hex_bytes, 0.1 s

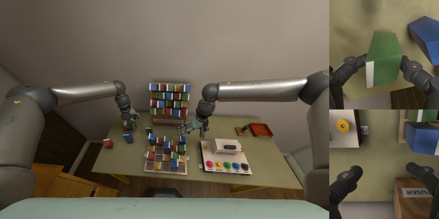R 188 597 337, 1 100 0, -100 1 1, 60, tips 0 -40 145, 23 102 129, 0 38 146, -23 102 129. L -235 653 441, -1 100 0, -45 -1 -89, 34, tips 0 27 144, 23 -88 140, 0 -25 146, -23 -82 144. Base. Camera 768, 0 75 66, 100 0 0

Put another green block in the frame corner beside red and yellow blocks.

80080080080080080084D8008008008008008008008008008008008008018047AE800800800D8380080080080080D806800800800800800800800800800
